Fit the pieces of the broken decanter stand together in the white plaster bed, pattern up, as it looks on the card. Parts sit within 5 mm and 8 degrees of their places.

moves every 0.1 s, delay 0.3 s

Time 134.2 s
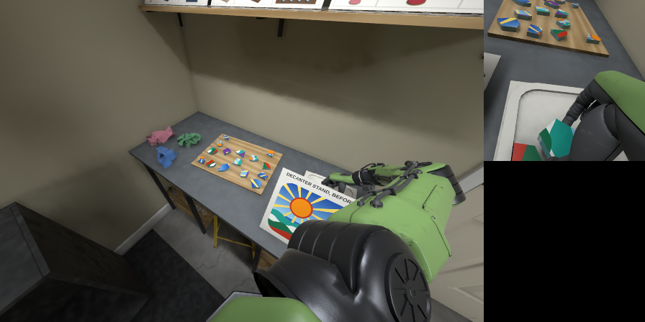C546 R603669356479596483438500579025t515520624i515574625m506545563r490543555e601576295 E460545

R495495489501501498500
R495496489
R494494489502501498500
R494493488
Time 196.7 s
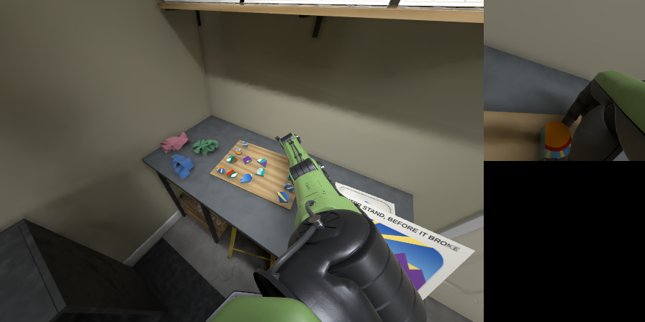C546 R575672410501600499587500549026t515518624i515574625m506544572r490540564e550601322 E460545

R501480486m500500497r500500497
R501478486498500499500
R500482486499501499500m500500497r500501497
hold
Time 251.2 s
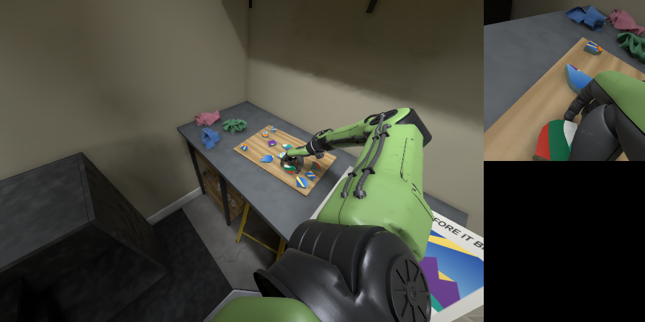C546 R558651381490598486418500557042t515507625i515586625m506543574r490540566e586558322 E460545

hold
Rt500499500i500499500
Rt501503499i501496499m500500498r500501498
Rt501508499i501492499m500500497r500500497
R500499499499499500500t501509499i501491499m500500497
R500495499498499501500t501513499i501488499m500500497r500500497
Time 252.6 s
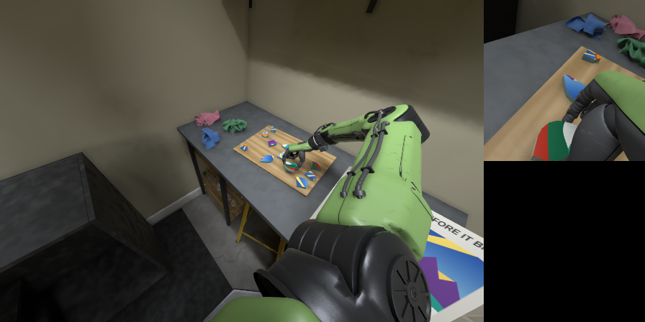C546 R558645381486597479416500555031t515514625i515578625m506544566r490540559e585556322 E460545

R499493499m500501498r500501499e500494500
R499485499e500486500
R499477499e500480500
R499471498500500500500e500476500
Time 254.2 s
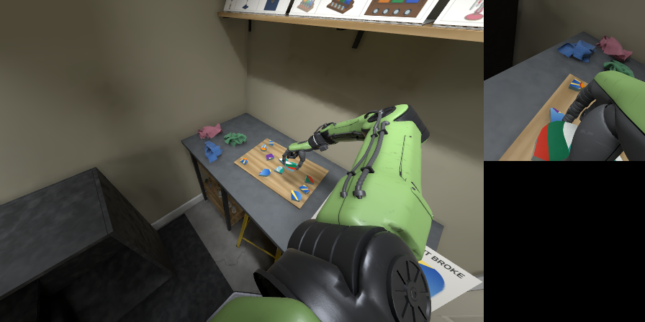C546 R559645381486597479416500555032t515514624i515577625m506545562r490542556e585557322 E460545

hold
R510504493499501500500
R523511486499503501500
R537518479498504501500
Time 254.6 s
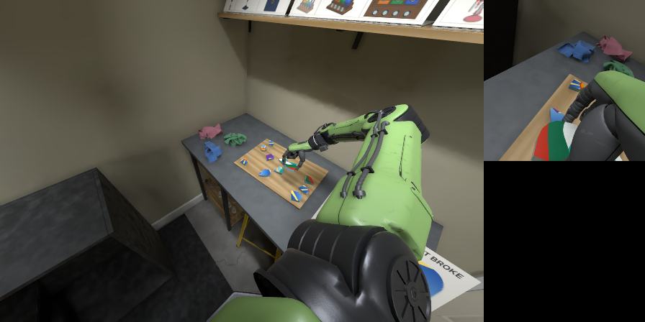C546 R558645381486597479416500555032t515514624i515577625m506545562r490542556e585556322 E460545

R546520474498505501500
R552520470498505500500
R554519468499505499500
R555517466500506499500
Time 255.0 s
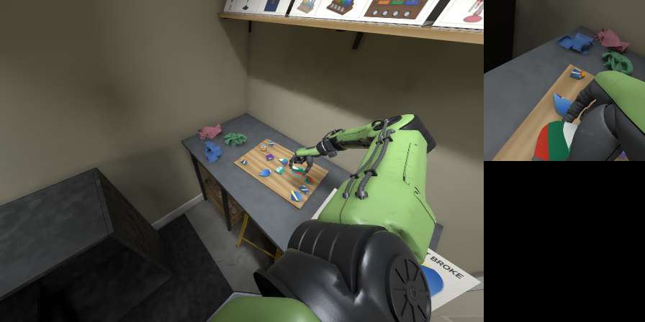C546 R569650376484596477419500558032t515514624i515578625m506545562r490542556e588560319 E460545

R555516464500507498500
R554515462501507498500
R551515460501507498500
R549516458502508497500
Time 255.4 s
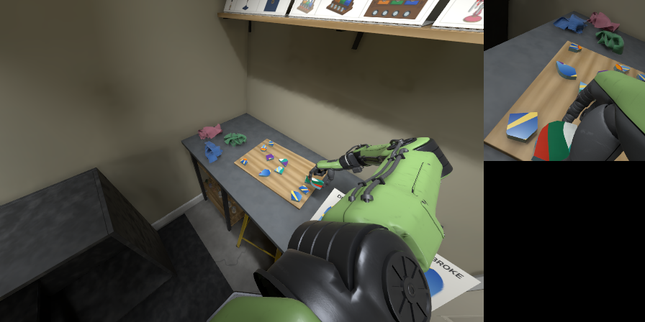C546 R592658364482596478424501565032t515514624i515577625m506545562r490542556e596568310 E460545

R545517456502509497500
R538519457502508498500
R529519460502508498500
R520517468502507498500
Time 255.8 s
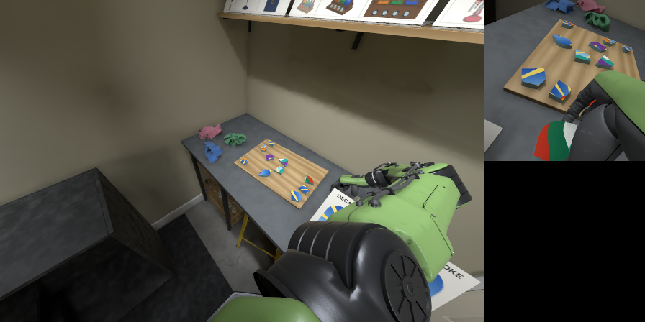C546 R614665348483597482431501573032t515514624i515577625m506545562r490542556e602576299 E460545

R512513476501505499500
R505507486
R501502494500501499500
hold
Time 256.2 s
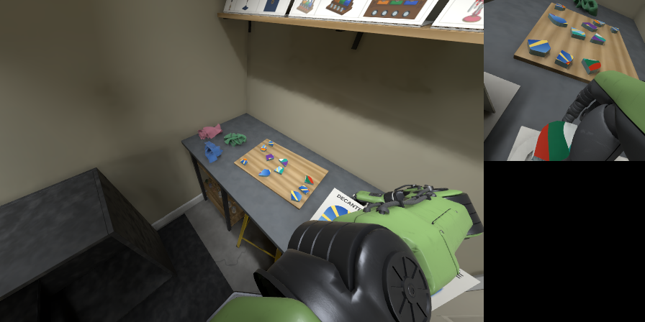C546 R626672334483598486439500580032t515514624i515577625m506545562r490542556e606584288 E460545

hold
R498502499500501499500
R499505499501502499500
R499506499501502498500
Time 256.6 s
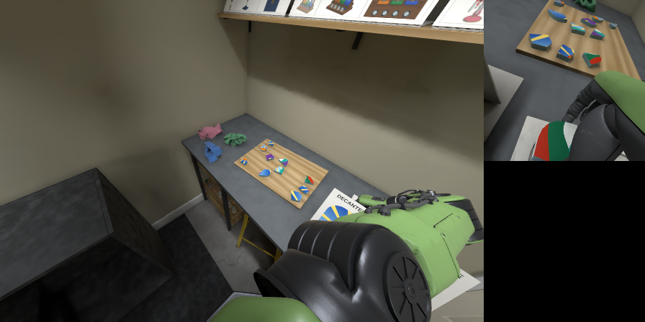C546 R627673332483598487441501580032t515514624i515577625m506545562r490542556e606585286 E460545

R499505499501501498500
R500503497t502512499r500501500
R501501496501501499500
R501500496
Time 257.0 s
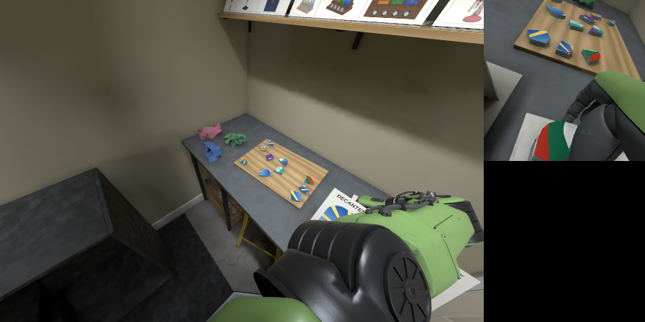C546 R628675332484598488442501582032t515514624i515577625m506545562r490542556e606586286 E460545

R500500497
R500500498
hold
R499500498
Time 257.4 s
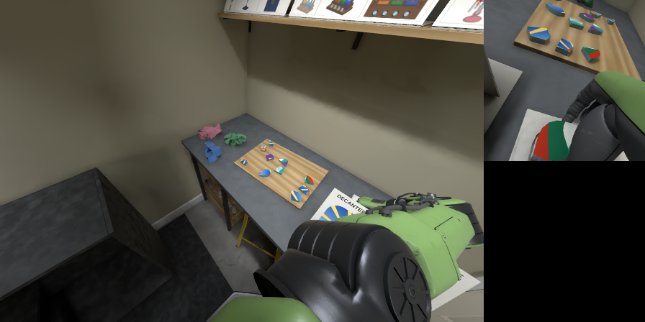C546 R629676332485598488443501582032t516514624i515578625m506545562r490543556e606587285 E460545

Rt499511499
hold
R499501497501499499500
R499501497501498498500
R499501497501498499500
hold
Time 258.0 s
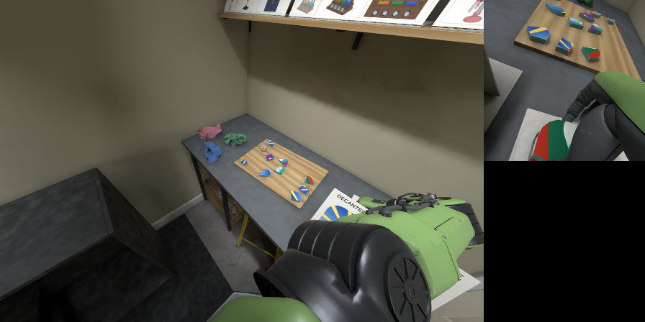C546 R629676331485598488443501582031t516515624i515578625m506545562r490543556e606587285 E460545

R500501498
hold
hold
R499500499
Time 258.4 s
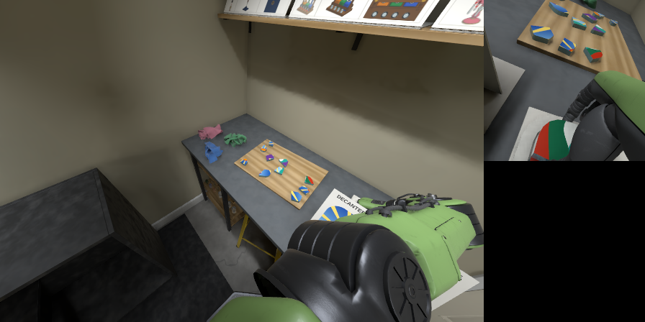C546 R629677331487599489441501581031t516515624i515579625m506545562r490543556e606587285 E460545

hold
hold
Rt498510499
R499500499500500500500
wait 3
Rt498510499
Rt499505500i501494500
Rt500499500i500501500
Rt500498500i500502500
Rt500497500i500502500
Rt500496500i500503500
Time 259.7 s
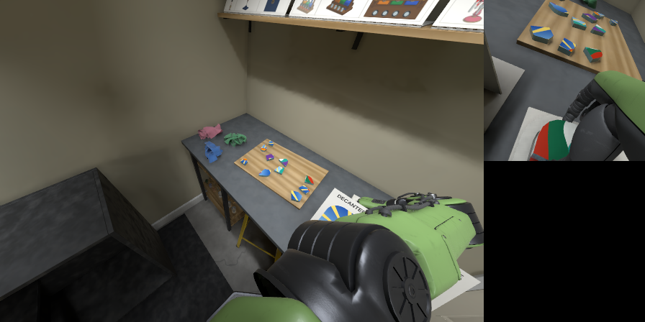C546 R629676331486598489441501581032t516515625i516579625m506545562r490543556e606586285 E460545

Rt499494500m500499503r500499503
Rt499494500m500499507r500498506
Rt499495500m500499509r500497507
R498498499t499497500r500498506
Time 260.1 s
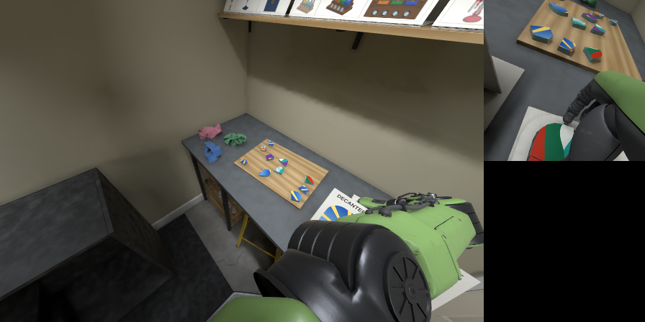C546 R629676331487598489441501581036t516512625i515583625m506545562r490543556e606586285 E460545

R499496498500500501500m500500505r500499504
R499491498499499502500t499501500
R499487498498499504500t500502500
R499487499r500500501
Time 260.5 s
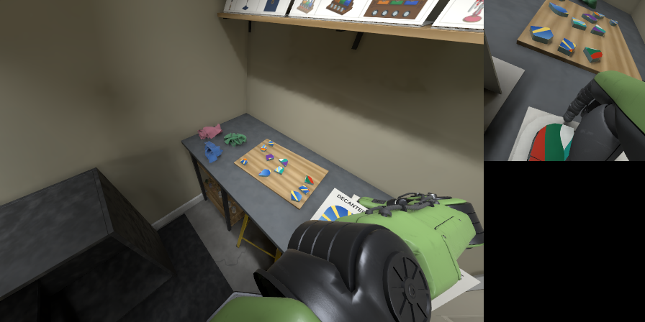C546 R629676331486598489441501580041t515507625i515584625m506543572r490540564e606586285 E460545

hold
Rt500501500
Rm500500501
R498500499500500500500
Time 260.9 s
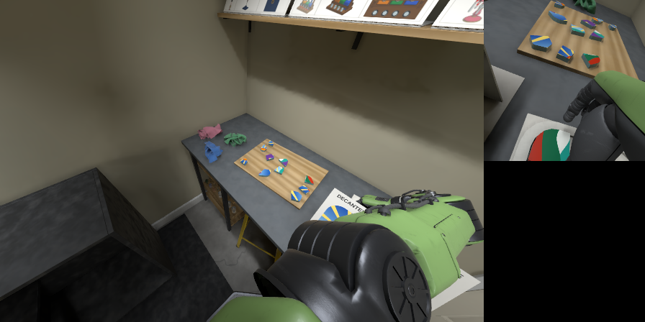C546 R629671331482598486440500580040t515508625i515584625m506543574r490540566e606586286 E460545

hold
R498499499
R498493499e500493501
R498486499e500485501
R498480499e500479501
R497481498e500480500
R498486498e500486500
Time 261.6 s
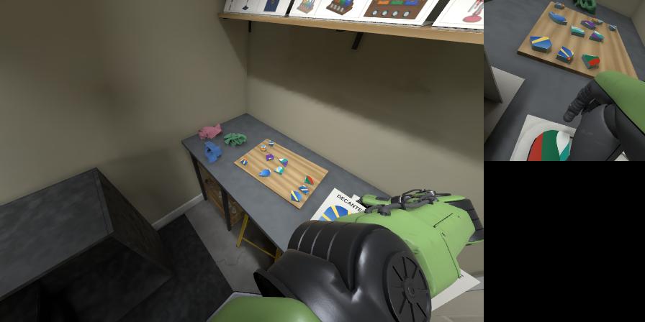C546 R629671331482597486440500580040t515509625i515584625m506543575r490540566e606585286 E460545

hold
hold
hold
hold
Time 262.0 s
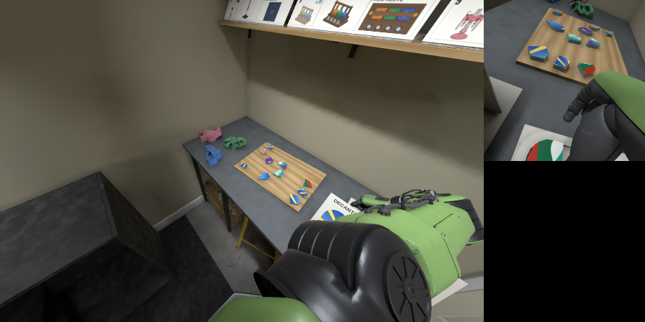C546 R629671331482597486440500580040t515509625i515584625m506543575r490540566e606585286 E460545

hold
R496501512502502498500
R494504526505503496500
R491505541508505495500
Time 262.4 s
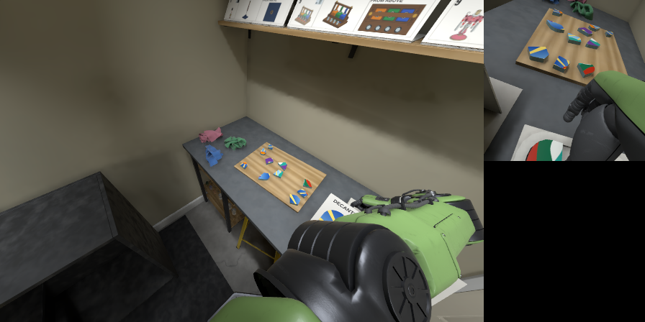C546 R629671331482597486440500580040t515509625i515584625m506543575r490540566e606585286 E460545

R489505550510507494500
R488503558512509493500
R486501561513509493500
R484497562513510494500
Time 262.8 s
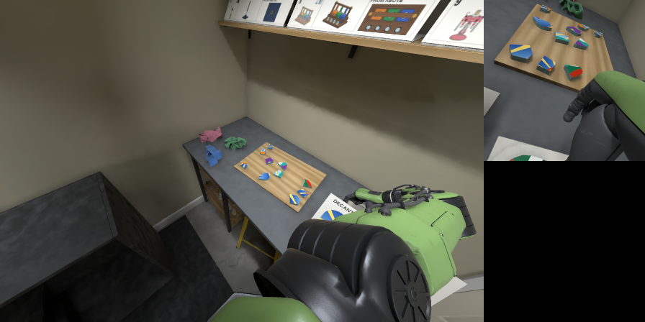C546 R627673343487599495444497583040t515509625i515584625m506543575r490540566e605586289 E460545

R483494561513512495500
R483491561514513496500
R482489560514514496500
R480485559514516497500
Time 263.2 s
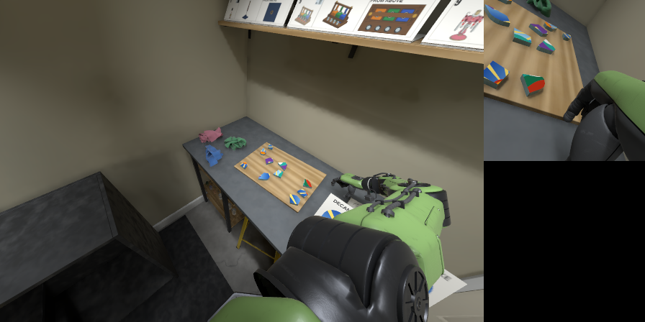C546 R621673369495599513455486588039t515509625i515584625m506543575r490540566e601588295 E460545

R479482558514518498500
R478480555513520500500
R477480550512521501500
R476482542510523503500
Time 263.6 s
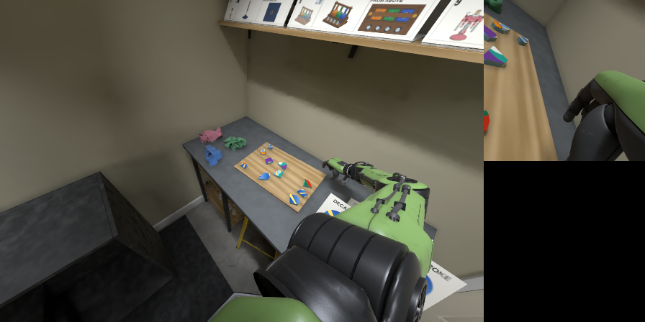C546 R613668394504595531473471592039t515509625i515584625m506543575r490540566e597590300 E460545

R475486535508523504500
R472491528505523506500
R470497521502523507500
R465505512499523509500
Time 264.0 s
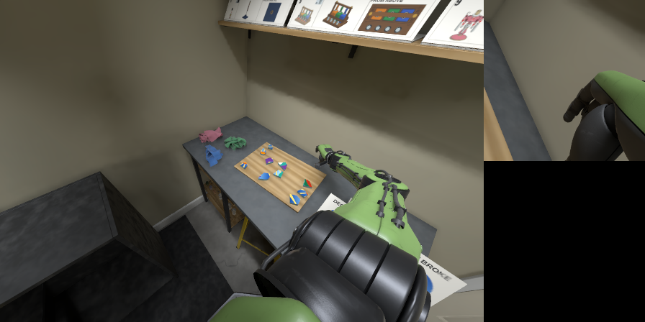C546 R605660414513590542503457590039t515509625i515584625m506543575r490540566e590594306 E460545

R461512504495523510500
R454521496491521510500
R449527489488519510500
R446532482487516510500
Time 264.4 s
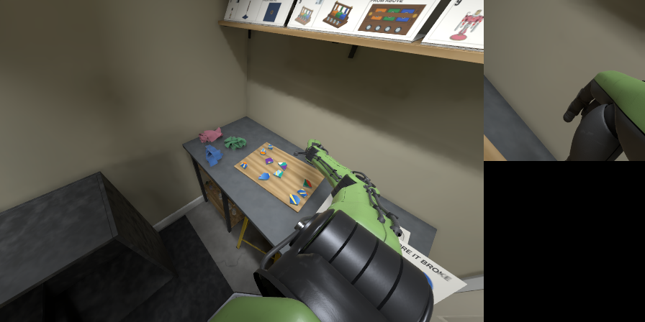C546 R592660421516591539536458583039t515509625i515584625m506543575r490540566e580601311 E460545

R448532479486514509500
R453530478487510508500
R460526479488508506500
R469521482491505504500
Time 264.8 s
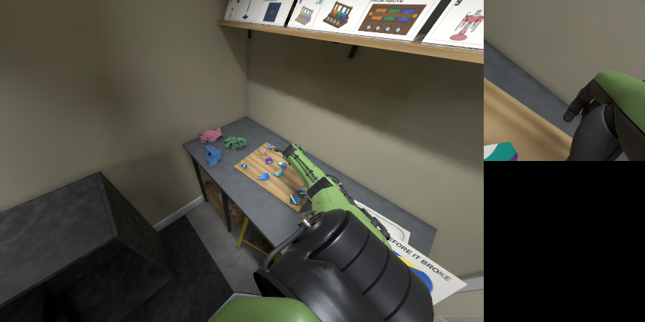C546 R572671415510598519561479576039t515509625i515584625m506543575r490540566e565610315 E460545

R477515487493503503500
R487509493
R494504497498501501500
hold
